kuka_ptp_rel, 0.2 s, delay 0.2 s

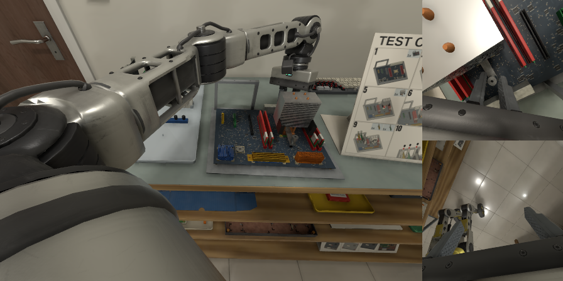R joints 150 -11 115 95 32 82 115, 334 -439 272, 0 0 -100, 0 -100 0, 110. L joints 89 24 -85 40 -81 100 -165, 573 229 59, -19 -17 -97, 2 98 -18, 22. Torso joints 357. Base. Head 46 45. Camera 96 59 373, 49 51 -70, 72 -69 0

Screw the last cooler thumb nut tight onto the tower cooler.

R: PTP_REL {A1 -0.15, A2 -0.03, A3 0.16, A4 0.60, A5 0.20, A6 -0.64, A7 -0.19}
L: PTP_REL {A1 0.22, A2 -0.01, A3 -1.80, A4 0.08, A5 1.27, A6 -0.74, A7 25.53}
L: GRIP(22.5)
SET_torso({t1 3.8})
